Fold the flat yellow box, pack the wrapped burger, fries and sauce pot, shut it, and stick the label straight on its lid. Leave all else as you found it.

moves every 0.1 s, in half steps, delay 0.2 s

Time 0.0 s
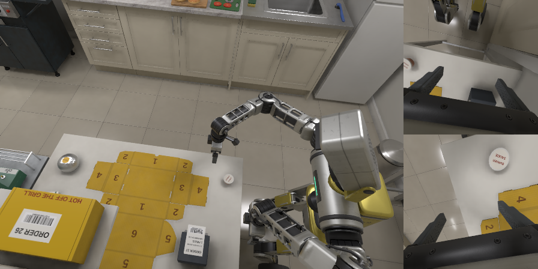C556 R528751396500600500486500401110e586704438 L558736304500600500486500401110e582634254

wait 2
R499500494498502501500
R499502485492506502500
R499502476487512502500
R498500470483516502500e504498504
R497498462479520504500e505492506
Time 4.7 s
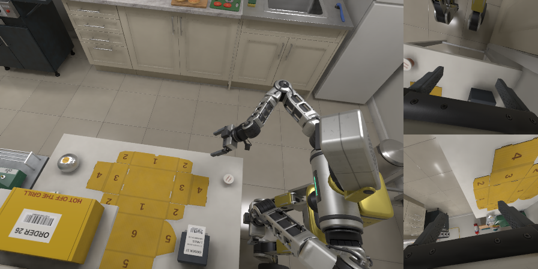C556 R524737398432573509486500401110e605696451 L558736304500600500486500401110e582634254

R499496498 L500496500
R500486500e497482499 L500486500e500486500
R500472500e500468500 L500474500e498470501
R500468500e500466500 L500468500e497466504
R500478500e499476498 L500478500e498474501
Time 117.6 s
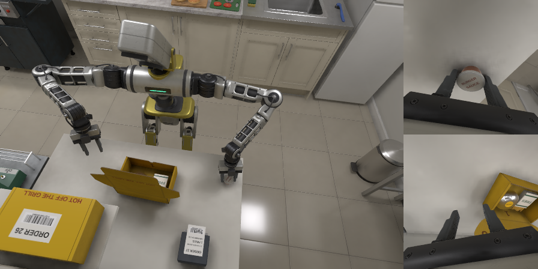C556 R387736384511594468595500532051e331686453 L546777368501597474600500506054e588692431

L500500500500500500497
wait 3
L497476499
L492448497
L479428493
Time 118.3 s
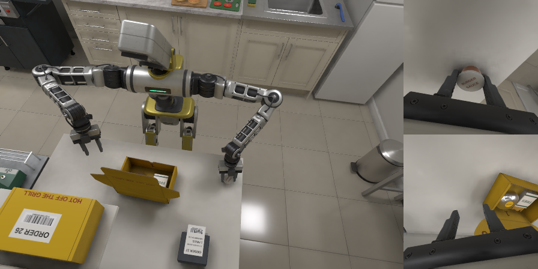C556 R387736384511594468595500532051e331686453 L546777368501597474600500506050e588692431

L467418487
L462414486
L462420487
L476452492
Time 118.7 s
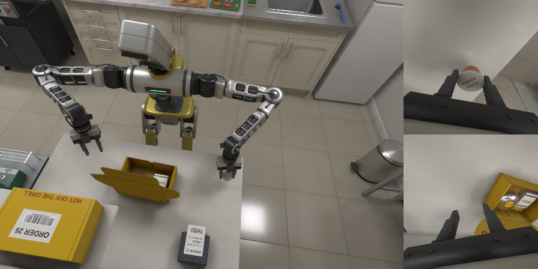C556 R387736384511594468595500532051e331686453 L541762367501597474600500506050e588690432

hold
L499500498
L500500500
B499500499
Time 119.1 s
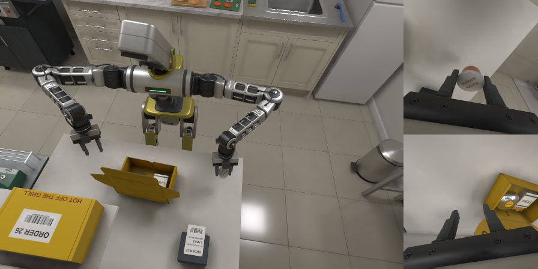C556 R387736384511594468595500532051e331686453 L536751365502597474600500506050e587688428

B490500496
B476500491
B464500488
B462500487
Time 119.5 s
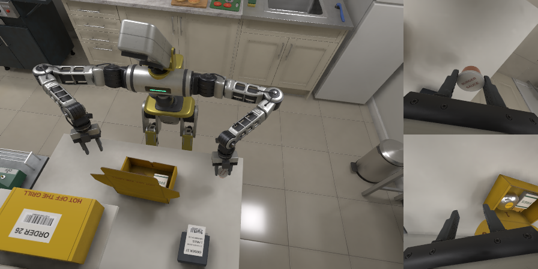C556 R386736386511594468595500531051e331686456 L536751367501597475600500506050e587688429

B472501490
B488501495
hold
hold
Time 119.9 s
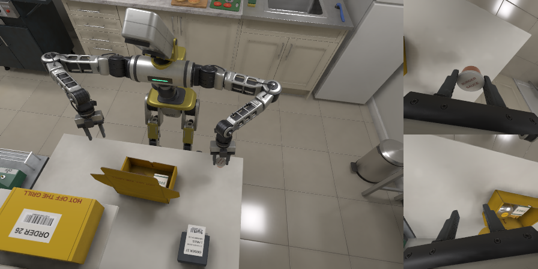C556 R385736404510594467596500528051e332686475 L534751380500597474600500502050e588688440

hold
R501500502
hold
hold
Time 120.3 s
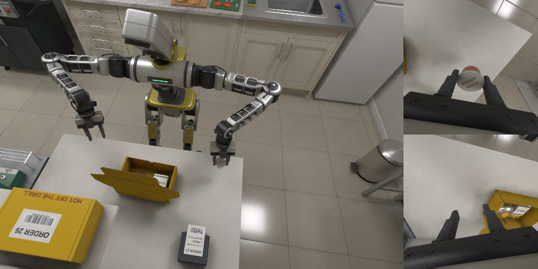C556 R385736403510594467596500528051e333686475 L534751379500597474600500502050e588688440

hold
L452496493500504500500
L405494485500508500500
L388494482500510500500
L391494483500510500500e439474403
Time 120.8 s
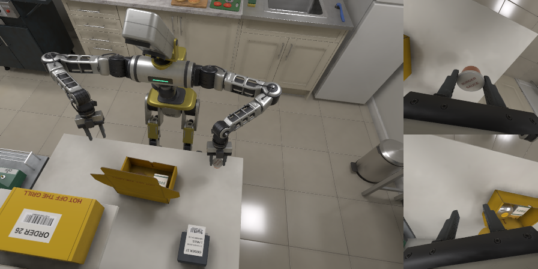C556 R386736403509594467596500528051e333686475 L527750378500597474600500500050e586687436

L392494484500508500500e427472407
L391494483500508500500
L391494483500510500500
L391492483498510501500
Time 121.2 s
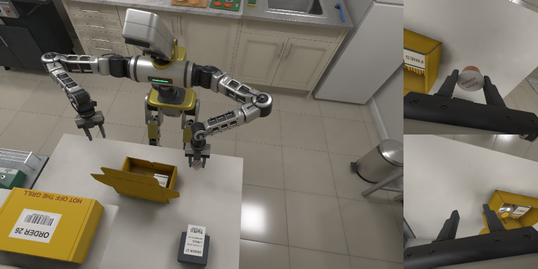C556 R386736403509594467596500528051e333686475 L502749374499597474600500493050e572681414

L391492483498510501500e406490442
L391494483500510500500e404490450
L391494483501510502500e404496459
L399494485499510503500e409498469
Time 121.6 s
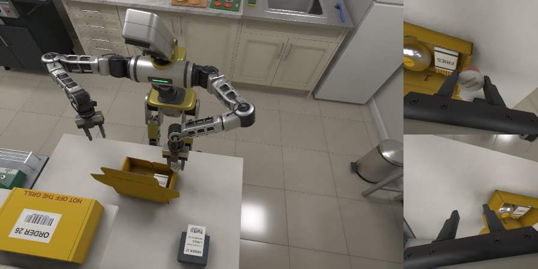C556 R386736403509594467596500528051e333686475 L478748371497597474599499486050e551679398

L438496493e445500485
hold
L500498500500500500500
hold
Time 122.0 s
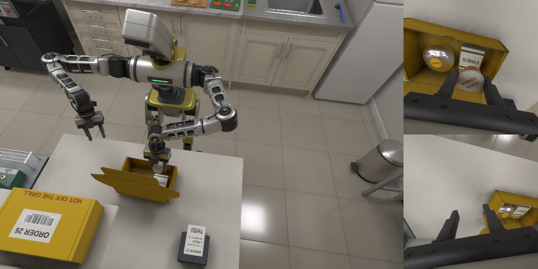C556 R385736403510594468596500528051e333686475 L460747369495597475598500481050e533678392

hold
L499540489
L498580479
L497588477
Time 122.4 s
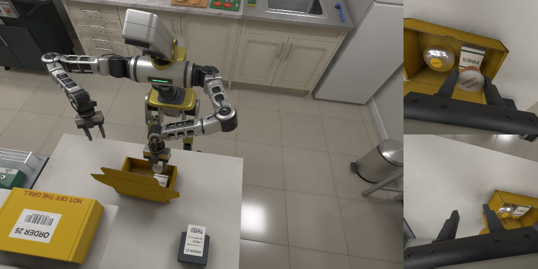C556 R385736403510594467596500528051e333686475 L460747368495597474598500481050e533678392

L496574479
L497556486498502501500
L499538489498502501517e490516498
L500520496500500500500
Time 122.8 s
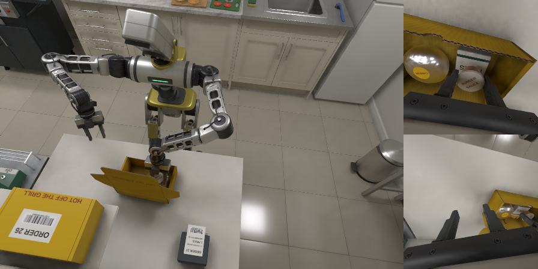C556 R385736403510594467596500528051e333686475 L459766363495597475598500481050e529688390

hold
hold
hold
hold
hold
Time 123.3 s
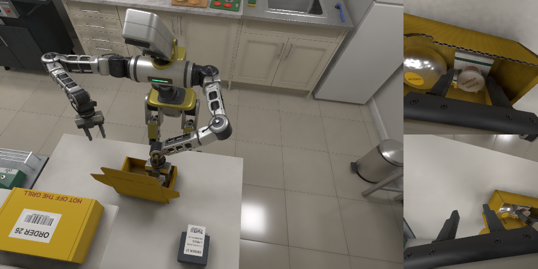C556 R386736403510594467596500528051e333686475 L459769363495597475598500480067e528691390

R507488483513518487500 L502448513
R514476466530536474500 L506400526500502500500
R518470460534540470500 L518390527497518504500
R518472460534542470500 L529400522496534509500e573448526
R520470459532542471500 L538414510493548513500e592464537
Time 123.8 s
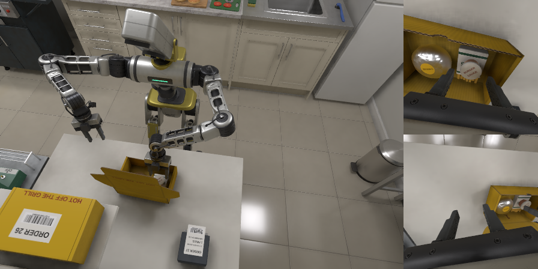C556 R387733398517596479598485510051e333683469 L460755366494596474597500478067e531685391

R520470459532540471500 L546430497489556514500e598486545
R520470459532540471500 L554448478490560516500e596506550
R519468457532542471500 L559458462490560516500e583516550
R518468455534542470500 L562464454489560514500e564522544
